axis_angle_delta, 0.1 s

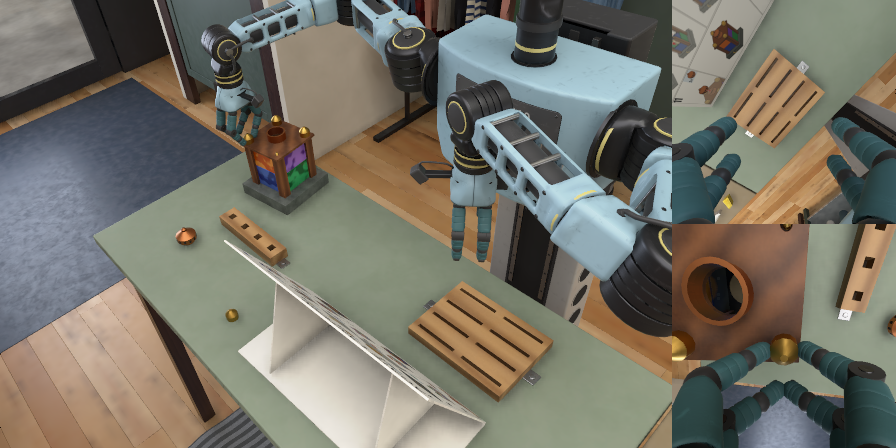R 278 -586 165, 0 -1 -100, 98 18 0, 20, tips 18 -18 131, 19 18 131, -19 6 127, -19 -7 127. L 252 51 251, 0 0 -100, -78 -63 0, 79, tips 19 48 131, 19 -48 131, -19 -48 131, -19 48 131. Base. Camera 802 453 895, -44 -60 -67, -75 65 -10

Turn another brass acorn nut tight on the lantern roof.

right position: 1.0 0.5 0.1; rotation: 0.00 0.00 1.00 36.1; gripper: 2.5; thumb: 0.0 -0.4 0.0; index: 0.0 0.3 0.0; middle: 0.0 0.3 0.0; ring: 0.0 -0.3 0.0
left position: 0.0 0.0 0.0; gripper: 8.0; thumb: 0.0 0.0 0.0; index: 0.0 0.0 0.0; middle: 0.0 -0.1 0.0; ring: 0.0 0.1 0.0
base: 0.0 0.0 0.0
